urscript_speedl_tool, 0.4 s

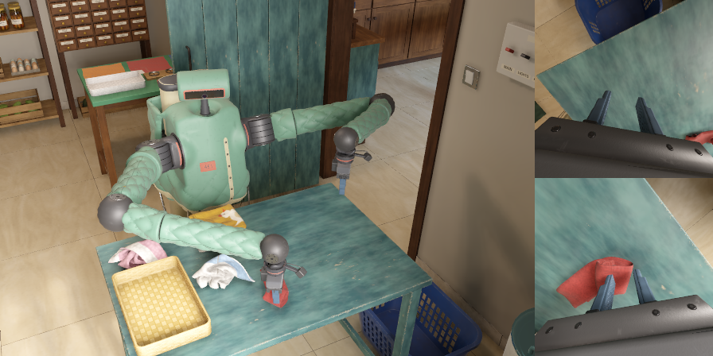R 22 1235 1241, 5 99 9, -12 10 -99, 33. L 277 1121 1689, 0 100 0, -20 0 -98, 44. Base. Camera 1282, 0 54 84, 100 1 0

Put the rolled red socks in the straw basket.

speedl(in_tool([-0.015, -0.002, 0.008, 0.42, 0.13, 0.47]), a=5) # right
rq_move(165) # right
speedl(in_tool([0.000, 0.000, 0.000, 0.00, 0.00, 0.00]), a=5) # left
rq_move(152) # left
set_base([0.000, 0.000, 0.000])
